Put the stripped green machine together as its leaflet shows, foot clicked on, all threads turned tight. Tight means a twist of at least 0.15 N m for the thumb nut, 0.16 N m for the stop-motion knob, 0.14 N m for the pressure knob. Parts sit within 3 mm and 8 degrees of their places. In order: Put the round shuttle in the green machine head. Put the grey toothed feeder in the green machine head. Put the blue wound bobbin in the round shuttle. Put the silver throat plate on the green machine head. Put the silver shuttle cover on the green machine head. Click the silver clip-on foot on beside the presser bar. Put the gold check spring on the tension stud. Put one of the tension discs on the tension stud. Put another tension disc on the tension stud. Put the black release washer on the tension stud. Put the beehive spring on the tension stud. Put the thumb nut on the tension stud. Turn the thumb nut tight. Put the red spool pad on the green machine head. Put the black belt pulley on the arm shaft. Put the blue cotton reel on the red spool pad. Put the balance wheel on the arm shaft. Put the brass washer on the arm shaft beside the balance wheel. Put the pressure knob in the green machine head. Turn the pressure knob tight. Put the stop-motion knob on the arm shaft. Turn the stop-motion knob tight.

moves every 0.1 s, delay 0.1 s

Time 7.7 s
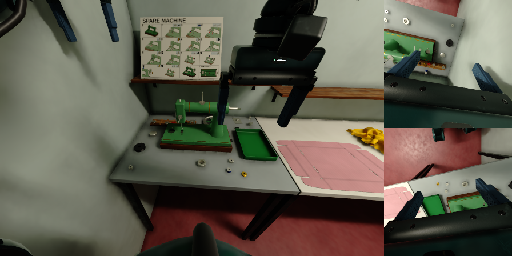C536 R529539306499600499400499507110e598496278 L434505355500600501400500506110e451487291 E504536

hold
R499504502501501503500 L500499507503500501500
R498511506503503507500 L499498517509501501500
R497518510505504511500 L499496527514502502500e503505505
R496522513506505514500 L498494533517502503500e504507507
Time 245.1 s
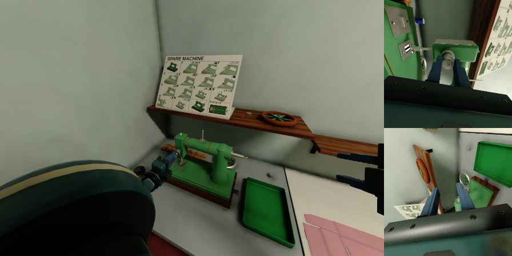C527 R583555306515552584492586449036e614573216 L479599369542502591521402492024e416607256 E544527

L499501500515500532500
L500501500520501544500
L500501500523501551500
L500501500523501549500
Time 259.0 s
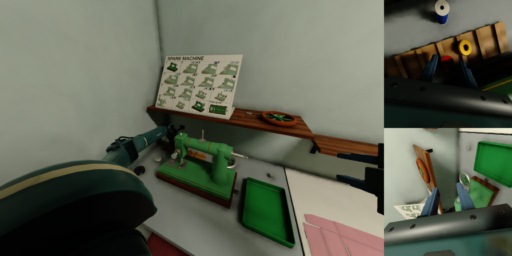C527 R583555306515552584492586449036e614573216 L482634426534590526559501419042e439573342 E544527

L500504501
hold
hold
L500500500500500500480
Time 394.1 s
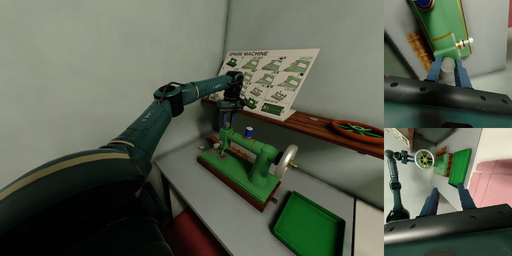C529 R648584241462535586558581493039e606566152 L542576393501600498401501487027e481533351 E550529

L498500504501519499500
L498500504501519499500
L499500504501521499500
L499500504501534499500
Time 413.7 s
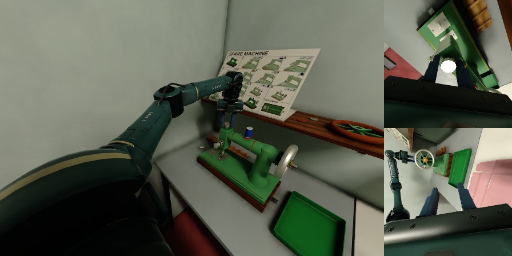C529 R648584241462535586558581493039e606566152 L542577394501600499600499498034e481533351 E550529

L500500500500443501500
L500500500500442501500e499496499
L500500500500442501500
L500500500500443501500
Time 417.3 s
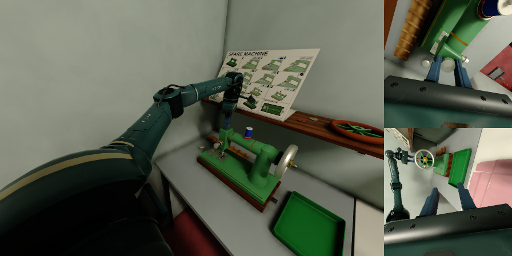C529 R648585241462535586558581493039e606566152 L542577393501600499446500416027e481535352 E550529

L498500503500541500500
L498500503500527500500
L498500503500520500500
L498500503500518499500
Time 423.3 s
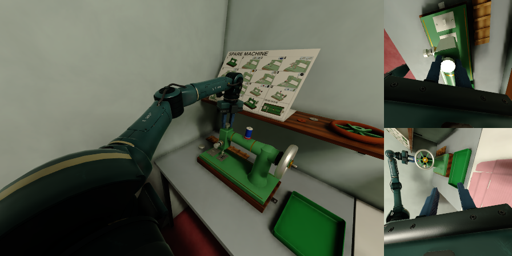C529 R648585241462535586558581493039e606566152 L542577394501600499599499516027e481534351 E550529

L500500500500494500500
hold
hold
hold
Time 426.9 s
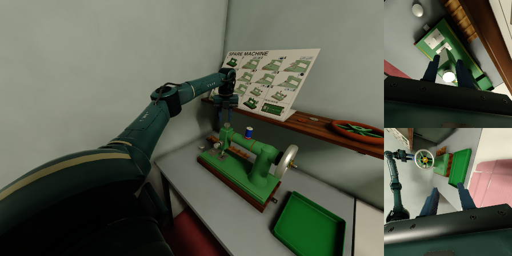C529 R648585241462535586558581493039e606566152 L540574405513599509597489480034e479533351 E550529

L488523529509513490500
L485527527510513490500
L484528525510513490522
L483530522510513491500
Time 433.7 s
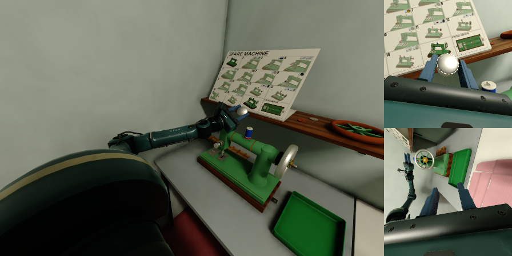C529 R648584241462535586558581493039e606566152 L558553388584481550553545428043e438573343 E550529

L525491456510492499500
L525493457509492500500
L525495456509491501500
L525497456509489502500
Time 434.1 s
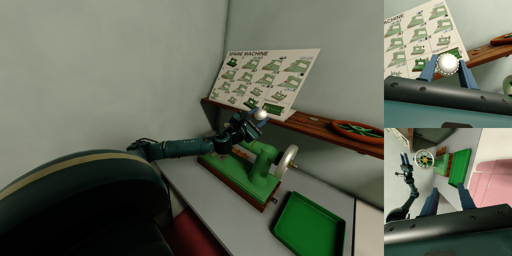C529 R648585241462535585558581493039e606566152 L568550371579474556560553440043e452580344 E550529

L525500456509488503500
L525503457509487503500
L525508460509486504500
L525512463508485505500
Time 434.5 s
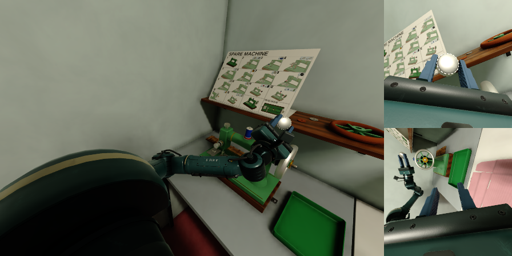C529 R648585241462535585558581493039e606566152 L580551351568469566567564462043e473590340 E550529

L524517467508485505500
L522521472508485506500
L519525479508485507500
L517528483507484507500
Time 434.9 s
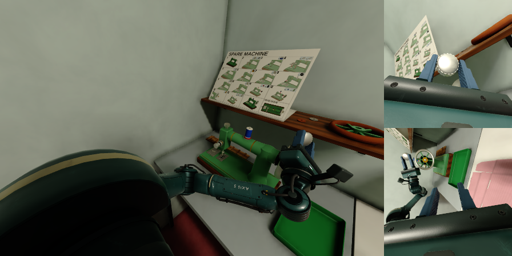C529 R648585241462535585558581493039e606566152 L590558337555465576567573485043e493597329 E550529

L514531487507484507500
L512531490506484507500
L509531494506484507500
L507530496505484507500
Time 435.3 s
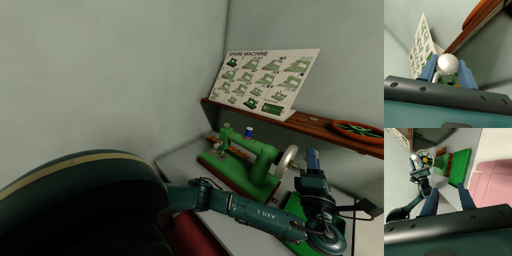C529 R648585241462535586558581493039e606566152 L595570333541462583561579506043e505600318 E550529

L505528497504484508500
L504525497504484508500
L504520497503486508500
L502515499503487507500
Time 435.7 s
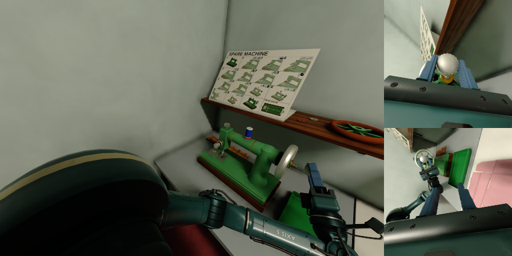C529 R648585241462535586558581493039e606566152 L598583331523459588547584527043e513600307 E550529

L497509504501491505500
L493504508500495503500
L494501507500498501500
hold
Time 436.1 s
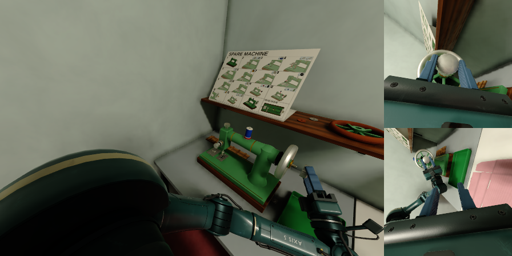C529 R648585241462535586558581493039e606566152 L596586333515459590538587533043e517599303 E550529

L500500500
hold
hold
L500500501
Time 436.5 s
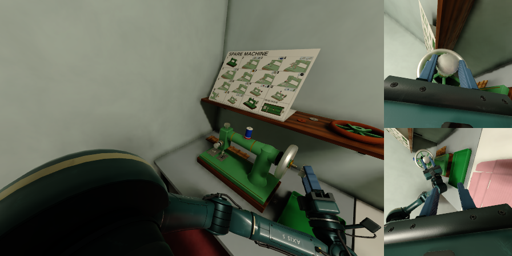C529 R648585241462535586558581493039e606566152 L596586333515459590538586534043e516600303 E550529

L500500503501500500500
L499500505501499501500
L498499505
L497499504
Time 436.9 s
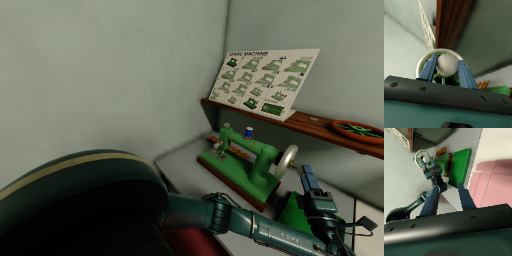C529 R648585241462535586558581493039e606566152 L596586334514458590537586535043e516599304 E550529

L497500504
L497500504
L497500504
L496500503
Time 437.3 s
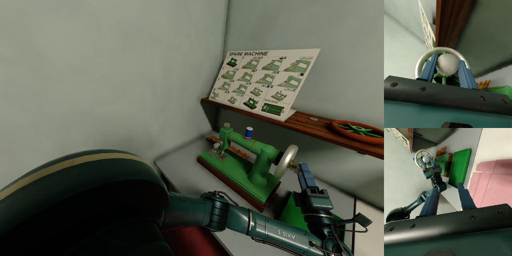C529 R648585241462535586558581493039e606566152 L595586336514458590537586534043e515600305 E550529

L495500505
L494500507
L493500508
L499500501500499500500
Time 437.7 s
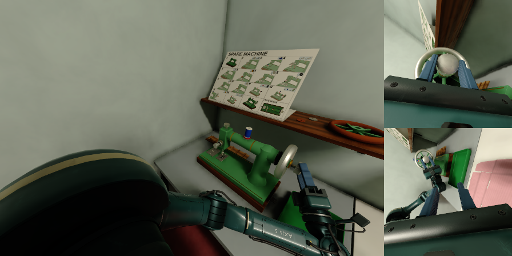C529 R648585241462535586558581493039e606566152 L594586336516458589537587534043e513600306 E550529

hold
hold
L499499501500499499500
hold
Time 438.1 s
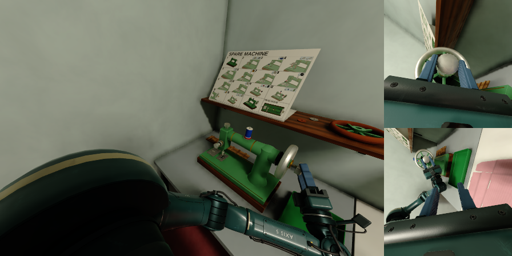C529 R648585241462535586558581493039e606566152 L595586336516458589536587534043e514600306 E550529

hold
hold
L500500501500499499500
L501500500500498499500
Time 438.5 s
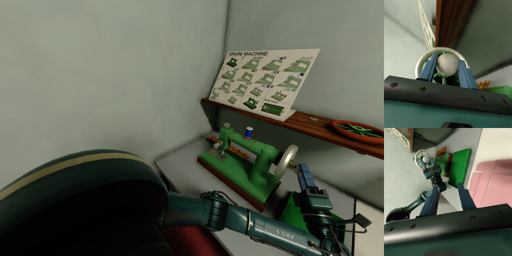C529 R648585241462535586558581493039e606566152 L595586336515458589537586534043e514600305 E550529

L501500499
L500499498
L499499499
hold
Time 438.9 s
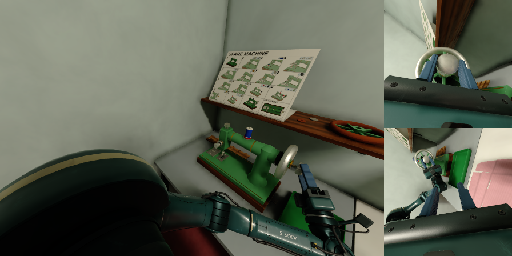C529 R648585241462535586558581493039e606566152 L595586335513458590537586535043e516600304 E550529

hold
hold
hold
L499500501
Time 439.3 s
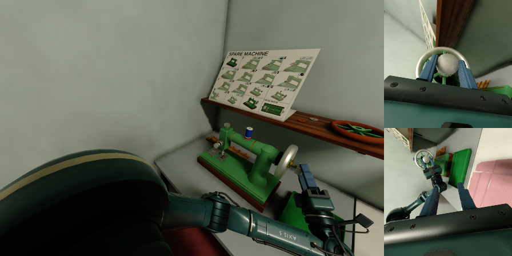C529 R648585241462535586558581493039e606566152 L595586335513458590537586535043e515600304 E550529

L498500502
L497499504
L496499505
L495499506
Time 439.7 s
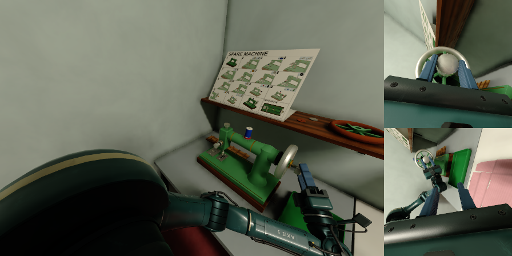C529 R648585241462535586558581493039e606566152 L594586336514458590537586535043e514600305 E550529

L493499508
L499500501500500500500
L499499501500498499500
hold
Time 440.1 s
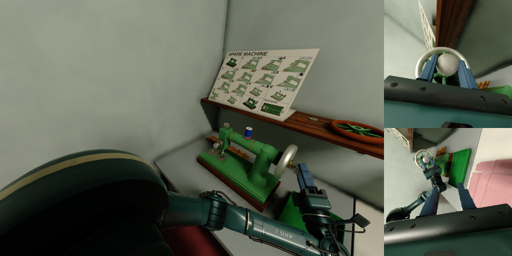C529 R648585241462535586558581493039e606566152 L594586336516458589537586535043e513601306 E550529

L499499502500499500500
hold
hold
hold
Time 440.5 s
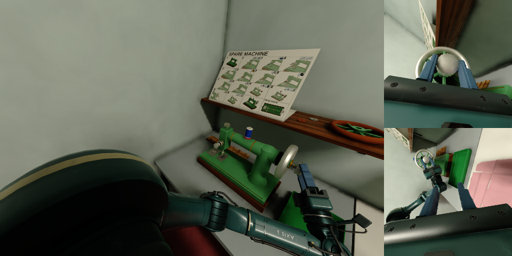C529 R648585241462535586558581493039e606566152 L594586335515458589537586535043e514600305 E550529

L500499501500499499500
L501499500
L502499500501499500500
L502499501
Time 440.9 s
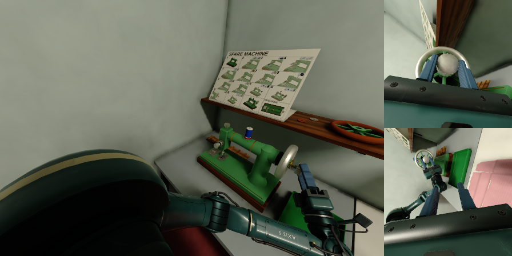C529 R648585241462535586558581493039e606566152 L595586335514458590537586535043e515600305 E550529

L501499501500500500500
hold
hold
hold
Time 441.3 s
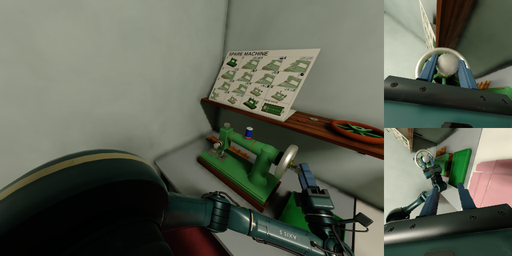C529 R648585241462535586558581493039e606566152 L595586336513457590537586535043e516600304 E550529

hold
hold
L498499502
L497499503
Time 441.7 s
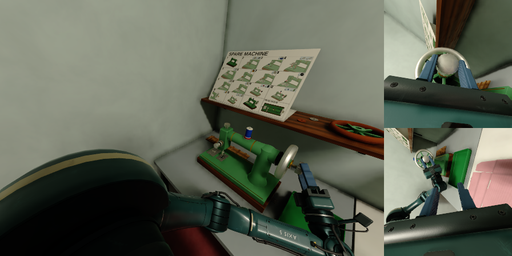C529 R648585241462535586558581493039e606566152 L595586336513457590537586535043e516600304 E550529

L496500505
L494500506
L493500508
L499500501500499500500
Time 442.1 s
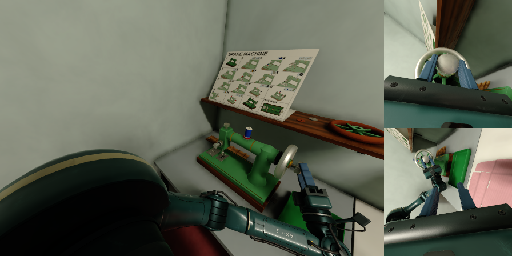C529 R648585241462535586558581493039e606566152 L594586336515457589537586535043e514600306 E550529

hold
hold
hold
hold
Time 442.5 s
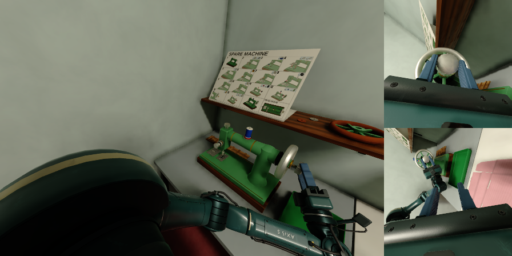C529 R648585241462535586558581493039e606566152 L595586336515457589537586535043e515600305 E550529

hold
hold
L500500501500498499500
L501500500
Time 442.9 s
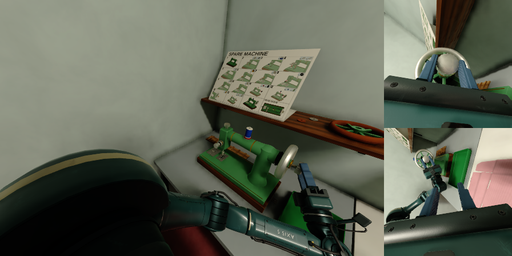C529 R648585241462535586558581493039e606566152 L595586336515457589537586535043e515600305 E550529

hold
L500501499
hold
hold
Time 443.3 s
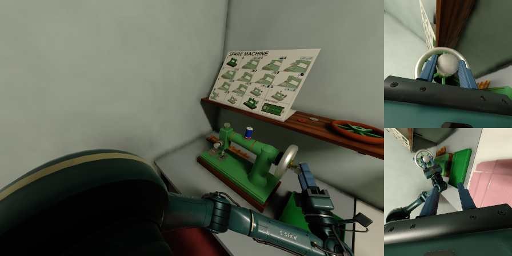C529 R648585241462535586558581493039e606566152 L595586336513457589537586536043e516600304 E550529

hold
hold
L500500501
L499500502
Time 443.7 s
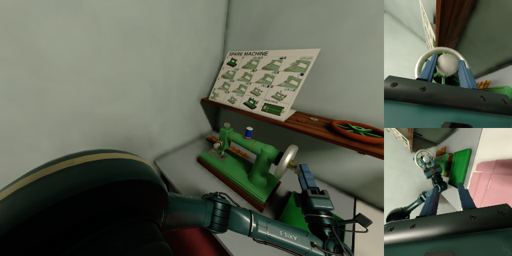C529 R648585241462535586558581493039e606566152 L595586336513457589537586536043e516600304 E550529

L497499504
L496499504
L494499506
L493499508500499500500
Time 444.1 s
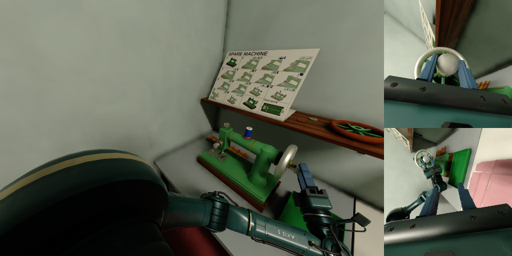C529 R648585241462535586558581493039e606566152 L594586336514457589537586535043e515600305 E550529

L499499501500499500500
hold
hold
hold
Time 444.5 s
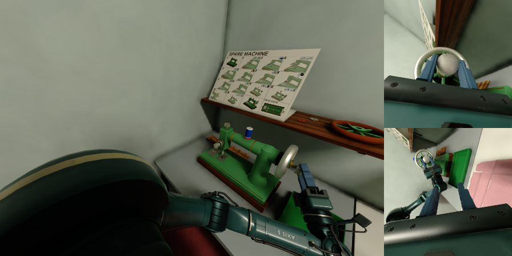C529 R648585241462535586558581493039e606566152 L595586336514457589537586535043e515600305 E550529

hold
hold
hold
L500500501500499500500
